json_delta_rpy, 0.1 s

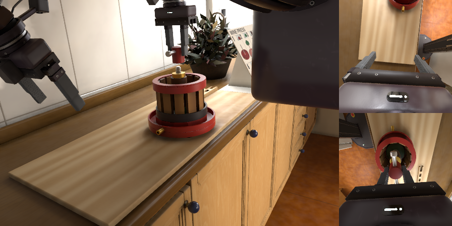R 451 -217 248, 0 -2 -100, 100 -2 0, 36. L 480 174 218, 0 -45 -89, -100 0 0, 110. Base. Camera 12 466 360, 54 -76 -35, -83 -56 -7

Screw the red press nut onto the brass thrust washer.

{"right": {"position": {"x": 0.2, "y": 0.3, "z": -0.6}, "grip": 0.25}, "left": {"position": {"x": 0.1, "y": -0.6, "z": 0.0}}}
